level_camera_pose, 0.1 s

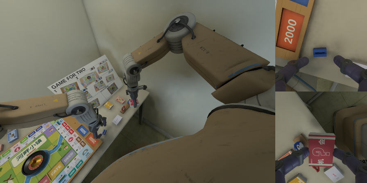R -27 535 340, 0 100 0, 28 0 -96, 39, tips 0 -28 146, 0 27 146. L -215 588 172, 0 100 0, 22 0 98, 44, tips 0 31 146, 0 -30 147. Base. Camera 641, 0 78 63, 100 0 0
R493634335500600500528500404039t500500500i500500500 L446647293500600500522500598044t500500500i500500500 B500500500

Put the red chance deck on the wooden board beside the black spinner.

R493634335500600500528500404024t500511497i500483495 L446648293500600500522500598042t500499500i500502500
